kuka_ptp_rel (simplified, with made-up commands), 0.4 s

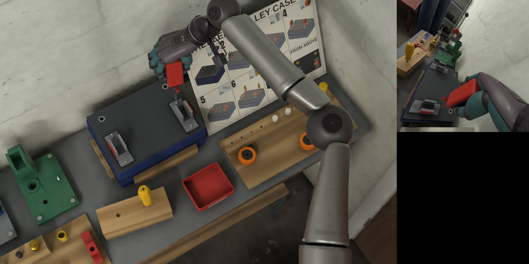R joints 15 77 86 44 -42 77 -66, 680 213 1052, 2 7 -100, -5 100 7, 37, tips 15 20 126, 26 71 125, 5 73 124, -12 84 122, -28 85 110. Torso joints 716. Base. Camera -82 262 2330, 42 -6 -91, -17 -99 -1

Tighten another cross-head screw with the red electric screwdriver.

PTP_REL {A1 0.50, A2 0.40, A3 -0.16, A4 1.22, A5 -0.16, A6 -1.22, A7 -0.09}
GRIP(21.9)
